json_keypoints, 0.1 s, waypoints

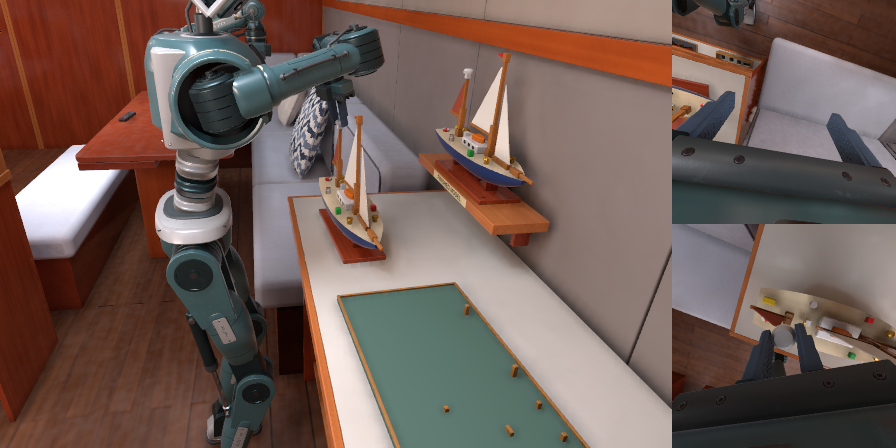R 379 177 294, 22 10 -97, 50 -87 2, 26. L 174 458 360, 1 -1 -100, 0 100 -1, 110. Base. Camera 49 -1125 629, 22 87 -44, 97 -23 2
{"right": {"points": [352.6, 164.5, 410.5, 367.5, 196.7, 293.5, 390.6, 156.5, 294.6]}, "left": {"points": [173.2, 459.2, 480.2, 174.0, 522.8, 359.5, 173.9, 392.8, 361.0]}, "base": [0.0, 0.0, 0.000]}

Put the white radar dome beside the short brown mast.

{"right": {"points": [351.4, 159.5, 403.5, 374.0, 181.9, 287.4, 384.0, 164.4, 287.7]}, "left": {"points": [173.8, 457.6, 480.1, 173.8, 522.6, 360.1, 173.8, 392.6, 360.1]}, "base": [0.0, 0.8, 0.000]}
